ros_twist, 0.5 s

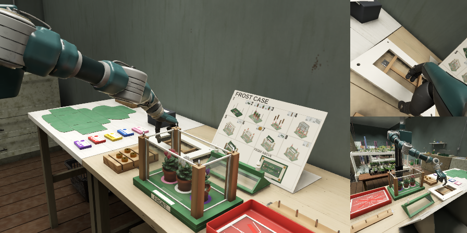R 685 108 67, 1 0 -100, 100 0 1, 56, tips 15 11 124, 24 82 125, 6 82 125, -10 40 66, -22 39 59. Base. Camera -78 -881 565, 60 74 -30, 78 -63 1

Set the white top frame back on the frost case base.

twist: {linear: {x: -0.001, y: -0.001, z: -0.026}, angular: {x: 0.00, y: 0.00, z: -0.03}}
gripper: {position: 0.054}
thumb: {thumb_x: 0.000, thumb_y: 0.004, thumb_z: 0.000}
index: {index_x: 0.000, index_y: -0.003, index_z: 0.000}
middle: {middle_x: 0.000, middle_y: -0.005, middle_z: 0.000}
ring: {ring_x: 0.000, ring_y: 0.000, ring_z: 0.000}
little: {little_x: 0.000, little_y: 0.000, little_z: 0.000}
cmd_vel: {linear: {x: 0.000, y: 0.000}, angular: {z: 0.000}}
